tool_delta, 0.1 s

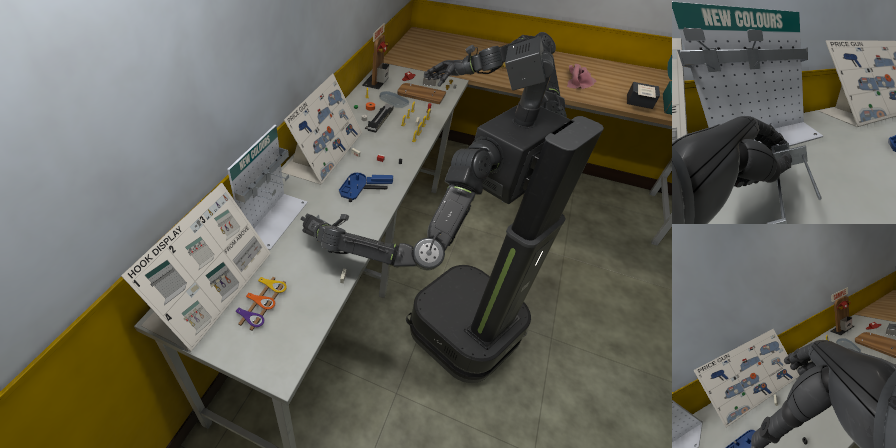R 352 751 1511, -79 54 -30, -30 7 95, 81, tips 13 -10 103, 18 89 104, 3 90 105, -11 90 102, -24 88 86. L -70 1096 1114, 10 74 67, 86 27 -43, 13, tips 15 -47 99, 18 -73 106, 3 -72 106, -7 -28 56, -17 -29 51. Base. Camera 1154, 0 70 71, 100 0 0

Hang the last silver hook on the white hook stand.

R500500500500500500500 L507497496500495503488t501486490i500508500m500508499r500500500l501500500 B500500500
